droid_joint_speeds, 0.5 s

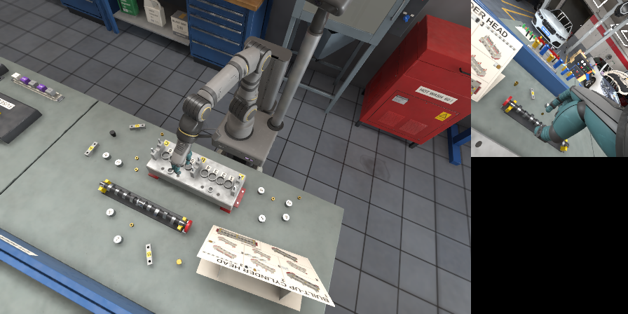R joints 21 -9 10 103 4 49 -4, 468 -53 311, 0 0 -100, 99 -14 0, 19, tips 13 17 104, 13 61 105, 5 37 62. Torso joints 564. Base. Camera 720 178 990, -47 -12 -87, -41 90 10

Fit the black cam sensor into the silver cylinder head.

[0.22, 0.10, -0.26, 0.19, -0.06, -0.27, 0.01, 0.73, 0.000, 0.000, 0.000, 0.000, 0.000, 0.000, 0.000, 0.000, 0.000, 0.000, 0.000, 0.000, 0.000]
